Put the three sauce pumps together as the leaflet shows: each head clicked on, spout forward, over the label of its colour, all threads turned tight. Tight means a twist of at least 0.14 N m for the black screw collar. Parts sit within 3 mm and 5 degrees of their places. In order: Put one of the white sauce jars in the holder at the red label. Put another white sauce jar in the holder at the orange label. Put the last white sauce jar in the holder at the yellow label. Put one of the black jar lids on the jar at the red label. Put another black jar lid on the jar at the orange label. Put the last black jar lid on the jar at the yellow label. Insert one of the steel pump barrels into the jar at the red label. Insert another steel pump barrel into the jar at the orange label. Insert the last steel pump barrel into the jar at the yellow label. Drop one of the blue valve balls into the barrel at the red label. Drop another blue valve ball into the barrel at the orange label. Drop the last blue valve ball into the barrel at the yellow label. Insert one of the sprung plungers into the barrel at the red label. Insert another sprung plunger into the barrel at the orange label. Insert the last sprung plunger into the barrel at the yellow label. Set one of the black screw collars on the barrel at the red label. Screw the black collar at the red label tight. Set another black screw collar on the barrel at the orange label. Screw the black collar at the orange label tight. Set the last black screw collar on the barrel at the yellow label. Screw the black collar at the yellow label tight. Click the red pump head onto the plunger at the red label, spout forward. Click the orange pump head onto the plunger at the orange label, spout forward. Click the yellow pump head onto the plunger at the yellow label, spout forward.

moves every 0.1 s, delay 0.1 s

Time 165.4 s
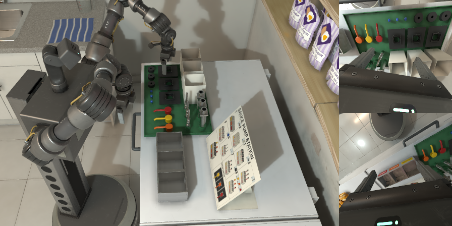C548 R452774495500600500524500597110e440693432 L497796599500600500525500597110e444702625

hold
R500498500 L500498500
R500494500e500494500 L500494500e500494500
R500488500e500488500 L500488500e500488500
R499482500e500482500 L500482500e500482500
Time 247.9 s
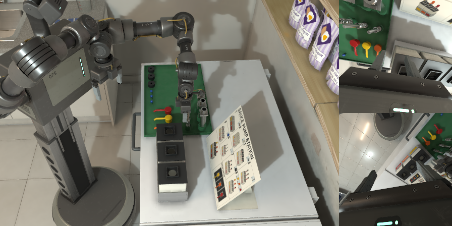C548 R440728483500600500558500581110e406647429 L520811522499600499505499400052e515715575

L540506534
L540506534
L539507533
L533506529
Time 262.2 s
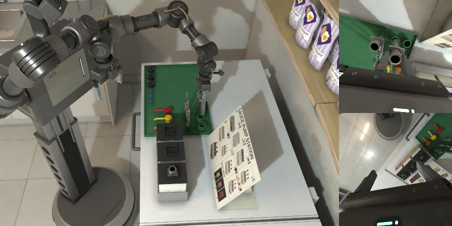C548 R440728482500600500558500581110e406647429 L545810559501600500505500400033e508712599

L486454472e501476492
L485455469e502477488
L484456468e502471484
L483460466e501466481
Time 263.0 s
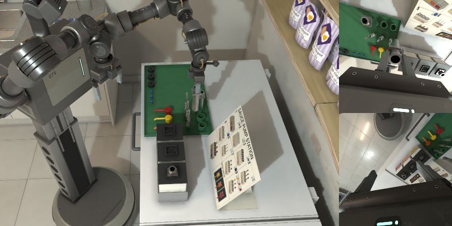C548 R440728483500600500558500581110e406647429 L532778533501600500506500400033e509691587

L475495450e506493460
L475495450e504493457
L475494451e502492456
L474495451e500494455
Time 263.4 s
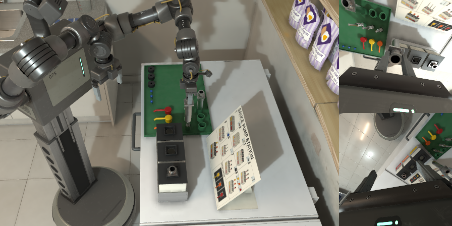C548 R440728482500600500558500581110e406647429 L521776513500600501506501400033e512687570

L474497451e498496454
L475500450e496498452
L476504450e494500451
L476507452
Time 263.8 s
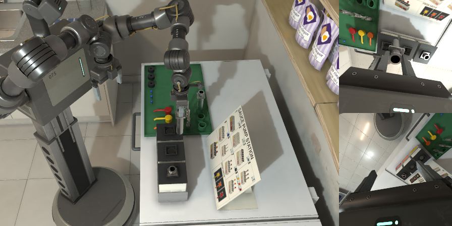C548 R440728482500600500558500581110e406647429 L511775493500600501506501400033e511685550

L480508462
L485507472
L492504485
hold
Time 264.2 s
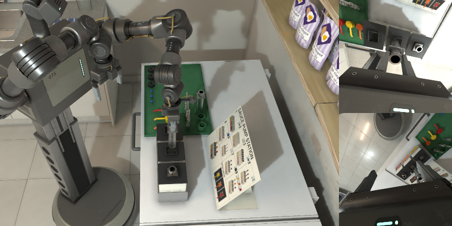C548 R440728482500600500558500581110e406647429 L502778476500600501505501400033e508688533

hold
hold
hold
hold
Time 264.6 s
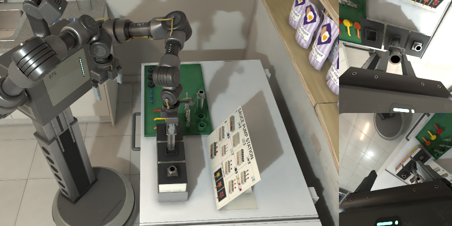C548 R440728483500600500558500581110e406647429 L502778475500600500506500400033e507688532

L500506500
L500515501
L500524501
L501530500
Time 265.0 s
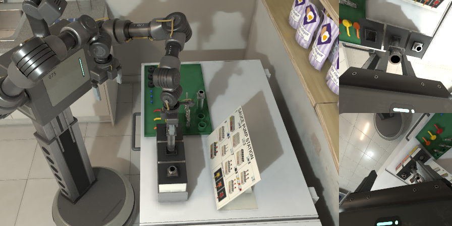C548 R440728482500600500558500581110e406647429 L502781475501600500505500400033e508690531

L500539500
L499547500
L499550500e502533491
L500547500e501531492
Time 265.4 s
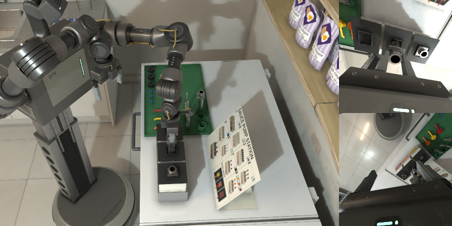C548 R440728482500600500558500581110e406647429 L502797475500600500506500400033e510701529

L500535500e500523494
L499522500
L499513500
L500510500
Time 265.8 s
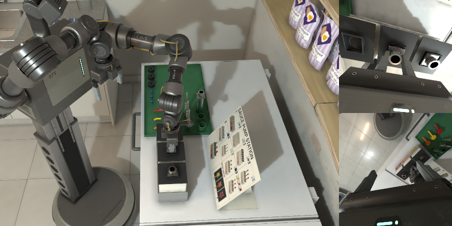C548 R440728482500600500558500581110e407647429 L502813475500600500505500400033e510711526

L500506500
hold
hold
hold
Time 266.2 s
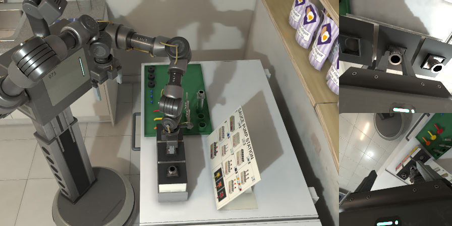C548 R440728482500600500558500581110e407647429 L502816475500600500505500400033e510714526

L499499500500500500513
hold
hold
hold
L500493501
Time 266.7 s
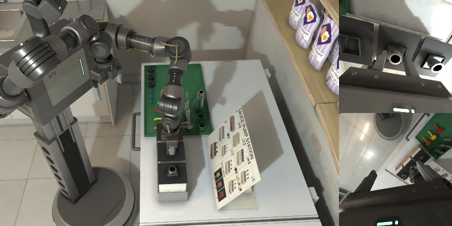C548 R440728482500600500558500581110e407647429 L502816475500600500505500400046e510713526

L500482501
L504474509
L510472524
L516479540500500500507
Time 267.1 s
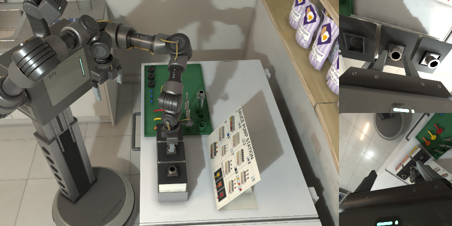C548 R440728482500600500558500581110e407647429 L502810476501600500505500400046e510709528

L520491549e511490549
L522502553e509495551
L522506553e506499549
L521506552e504502551
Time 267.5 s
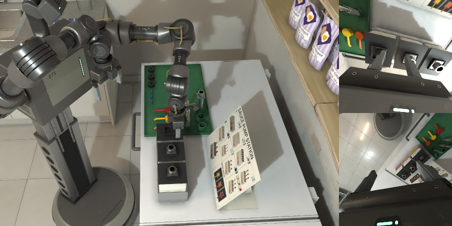C548 R440728482500600500558500581110e406647429 L509804492501600500505500400053e515704547

L521506551e502502552
L521506552
L521507552e496512550
L522507554
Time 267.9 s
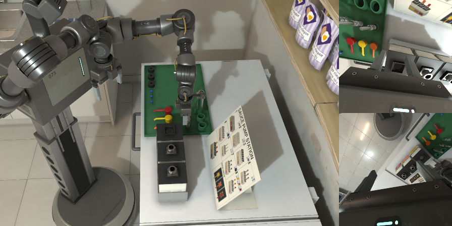C548 R440728482500600500558500581110e407647429 L519807516500600500505500400053e516705568

L522506553
L522505552e489509546
L521506552e487512544
L521506552e486509539
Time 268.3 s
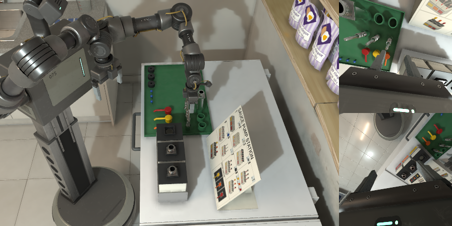C548 R440728483500600500558500581110e406647429 L528810538500600500505500400053e512710588

L521506552e486506534
L521505552e487501530
L521506552
L519506546
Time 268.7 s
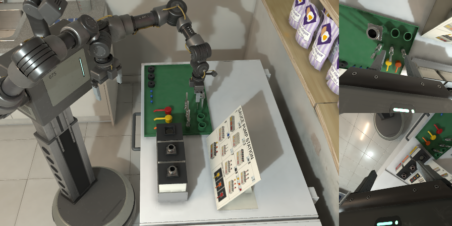C548 R440728482500600500558500581110e406647429 L537812560500600500505500400053e506713603

L515505538
L510503524e495508511
L505501510
hold
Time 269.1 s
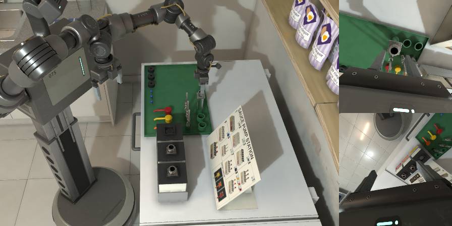C548 R440728483500600500558500581110e407647429 L544815575500600500505500400053e503715609

hold
hold
hold
hold
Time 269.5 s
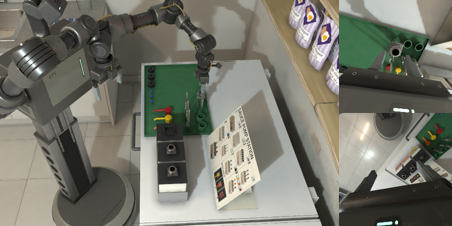C548 R440728482500600500558500581110e406647429 L544814576501600500505500400053e503716610

L500501500
hold
hold
hold
L499511500
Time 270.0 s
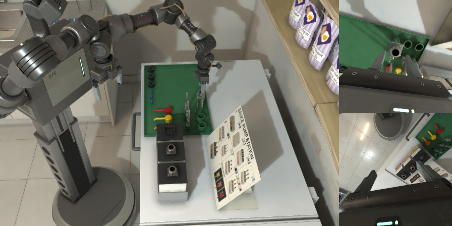C548 R440728482500600500558500581110e406647429 L544815576501600500505500400053e503716610

L499522500
L499524500
L500518499
L500511500
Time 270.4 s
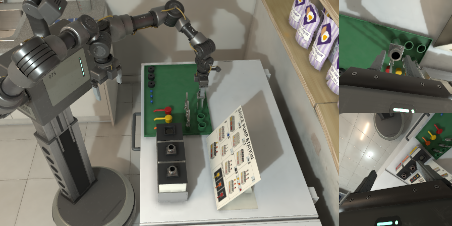C548 R440728482500600500558500581110e406647429 L544822576500600500505500400053e504719608

hold
hold
L499499500500501500476
L500499500
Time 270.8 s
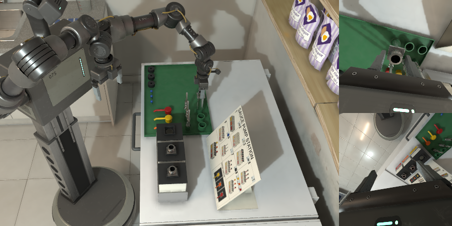C548 R440728482500600500558500581110e406647429 L544825576500600500505500400053e504720607

L500499500500500500500
hold
L500500499
hold
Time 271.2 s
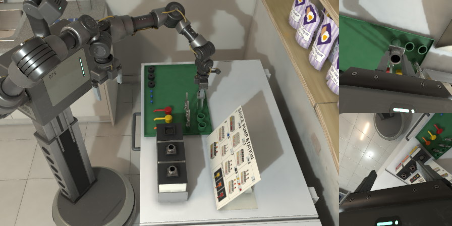C548 R440728482500600500558500581110e406647429 L544824576500600500505500400033e504720607

L500500499500500500495
L500500500
hold
hold
L500488500
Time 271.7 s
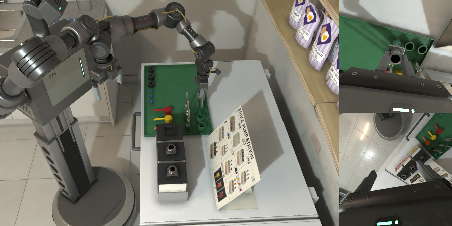C548 R440728482500600500558500581110e406647429 L544824576500600500505500400033e504720607

L499475500
L498460498
L496451495
L492448487
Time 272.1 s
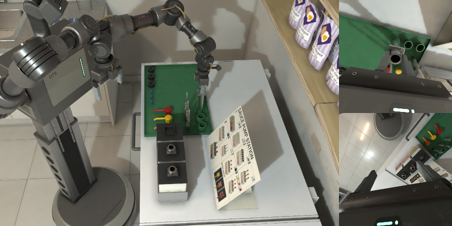C548 R440728482500600500558500581110e406647429 L544816576500600500505500400033e503716610

L487451480e497482504
L485453475e500481498
L484454473e501475495
L482457470e503470489
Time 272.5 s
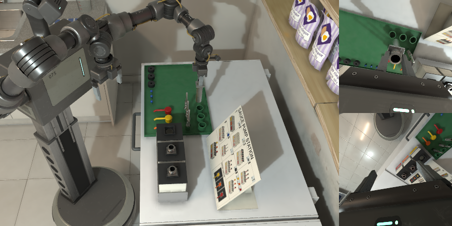C548 R440728482500600500558500581110e406647429 L540795569501600500505500400033e501709612

L480462467e504468485
L476473461e507473479
L472485456e509480476
L470492453e511484471
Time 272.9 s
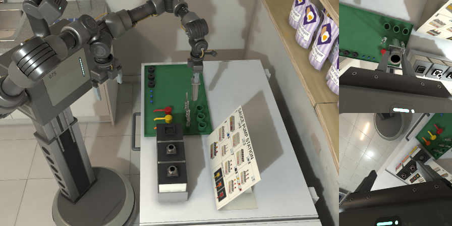C548 R440728483500600500558500581110e406647429 L532780555501600500505500400033e503697606

L471494453e512487468
L471495452e512487465
L471496452e512490461
L470496452e510488457
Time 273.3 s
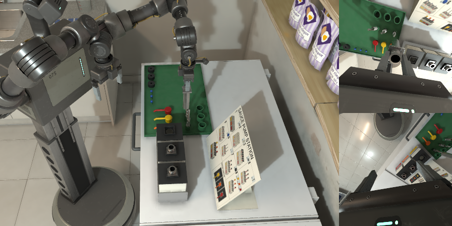C548 R440728482500600500558500581110e406647429 L520777536501600501505500400033e507691593

L470497453
L471499453
L472503455
L477504463
